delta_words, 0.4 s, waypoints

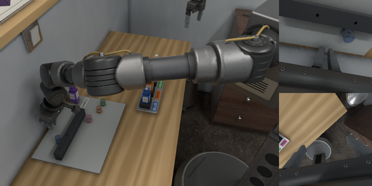R 308 611 1231, 0 100 0, 68 0 73, 110. L -331 768 628, -25 96 7, -27 0 -96, 13. Base. Camera 815, 2 68 73, 100 -3 0

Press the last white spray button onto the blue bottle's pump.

R right 0 L right 71 up 46 away 29 cw 20 close 7 B500500500
